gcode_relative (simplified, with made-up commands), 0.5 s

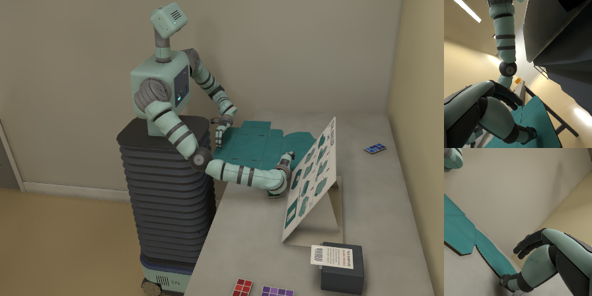R 570 -136 33, 19 74 -65, 16 63 76, 39, tips 13 13 104, 17 65 105, 4 65 106. L 246 -23 34, 3 -56 -83, -3 83 -56, 41, tips 13 -12 105, 17 -66 106, 4 -67 105. Base. Camera 687 -1552 922, -24 84 -49, 97 23 -7

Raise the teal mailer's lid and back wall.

T1 G91 G1 X-0.6 Y-0.4 Z0.2 A0.0 B0.0 C0.0 S39.8
T2 G91 G1 X-1.0 Y4.5 Z-29.4 A0.0 B0.0 C0.0 S27.8
T2 M100 (thumb) 0.0 -6.3 -0.5
T2 M100 (index) 0.0 4.6 -0.5
T2 M100 (middle) 0.1 7.3 -0.2
